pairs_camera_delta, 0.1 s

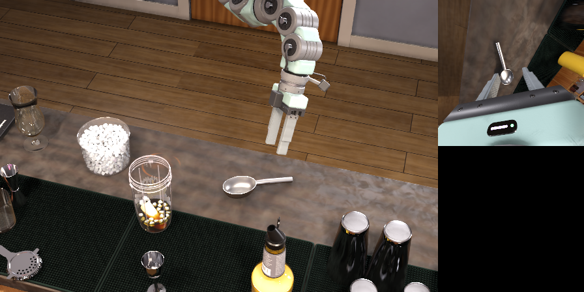R 146 -4 1754, -22 92 31, 33 37 -87, 60. Base. Camera 1361, -1 -72 -70

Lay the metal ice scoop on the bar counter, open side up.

position x=-1 y=-1 z=-1 rotation rx=+0.3 ry=-0.1 rz=+0.2 | base forward=+0 left=+0 turn_left=+0.0
